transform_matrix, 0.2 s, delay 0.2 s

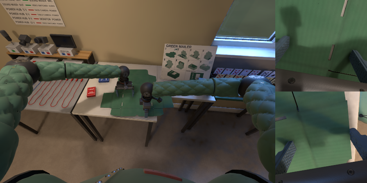R 573 -60 19, -8 0 -100, -100 0 8, 98. L 712 96 17, -19 0 -98, -1 100 0, 110. Base. Head 0 50. Camera 137 -1 753, 64 0 -77, 0 -100 0
right matrix: 0.003 -0.997 -0.077 0.573 -1.000 -0.003 0.000 -0.060 0.000 0.077 -0.997 0.019; gripper: 0.098
left matrix: -0.981 -0.006 -0.194 0.712 -0.006 1.000 -0.003 0.096 0.194 -0.001 -0.981 0.017; gripper: 0.110
base: 0.000 0.000 0.000
head: -0.002 0.872

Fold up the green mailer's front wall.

right matrix: 0.000 -0.910 -0.415 0.586 -1.000 -0.001 0.002 -0.059 -0.002 0.415 -0.910 0.027; gripper: 0.093
left matrix: -0.980 0.001 -0.201 0.710 0.001 1.000 0.000 0.097 0.201 0.000 -0.980 0.011
